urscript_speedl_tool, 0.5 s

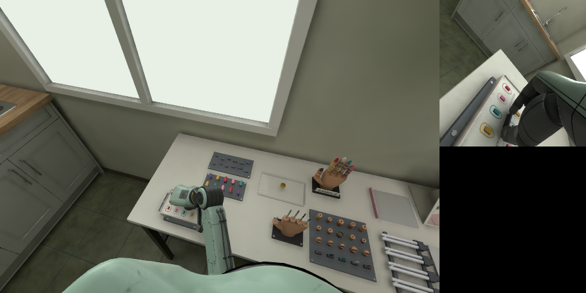R -142 800 376, 5 96 26, -96 -3 29, 14, tips 19 33 149, 20 80 150, 8 54 76, -14 52 68. Base. Head 41 49. Camera 847, 0 75 66, 100 0 0

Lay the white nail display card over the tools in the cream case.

speedl(in_tool([0.000, 0.000, 0.000, 0.00, 0.00, 0.00]), a=5)
rq_move(202)
set_thumb([0.002, -0.017, 0.000])
set_index([-0.002, 0.010, 0.001])
set_middle([0.000, 0.000, 0.014])
set_ring([0.000, -0.007, 0.017])
set_base([0.000, 0.000, 0.000])
set_head([0.00, 0.00])
